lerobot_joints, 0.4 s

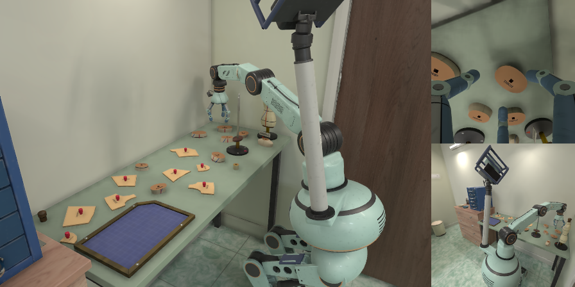R joints 26 49 38 3 81 109, 599 -301 80, 0 -5 -100, -71 -71 4, 82, tips 0 -50 147, 42 24 147, -42 24 147. Torso joints 89. Base. Camera -317 1100 631, 52 -76 -39, -83 -56 0
{"j1.pos": 26.3, "j2.pos": 48.7, "j3.pos": 38.0, "j4.pos": 2.8, "j5.pos": 80.6, "j6.pos": 108.9, "grip.pos": 58, "thumb_x.pos": 0.0, "thumb_y.pos": -49.8, "thumb_z.pos": 146.8, "index_x.pos": 42.2, "index_y.pos": 24.0, "index_z.pos": 146.5, "middle_x.pos": -42.1, "middle_y.pos": 24.0, "middle_z.pos": 146.5, "t1.pos": 88.9, "forward.pos": 0.0, "left.pos": 0.0, "turn_left.pos": 0.0}

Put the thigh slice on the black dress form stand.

{"j1.pos": 26.1, "j2.pos": 46.9, "j3.pos": 44.8, "j4.pos": 1.9, "j5.pos": 73.7, "j6.pos": 114.4, "grip.pos": 61, "thumb_x.pos": 0.0, "thumb_y.pos": -51.5, "thumb_z.pos": 146.8, "index_x.pos": 44.2, "index_y.pos": 25.9, "index_z.pos": 146.5, "middle_x.pos": -44.1, "middle_y.pos": 26.0, "middle_z.pos": 146.5, "t1.pos": 88.9, "forward.pos": 0.1, "left.pos": -0.1, "turn_left.pos": 0.0}
